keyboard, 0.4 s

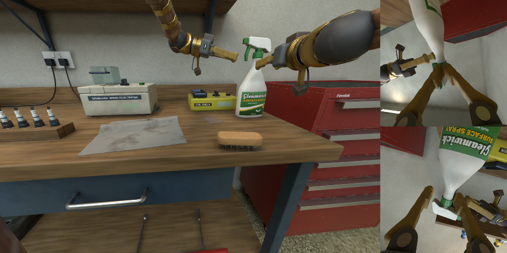R 251 -28 459, 0 10 99, -100 0 0, 46. L 157 -56 532, 95 27 -14, 15 1 99, 0. Camera 1020, 0 37 93, 100 1 0

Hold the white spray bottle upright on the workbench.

R> a8 r2 w22 q3 L> a9 r2 w1
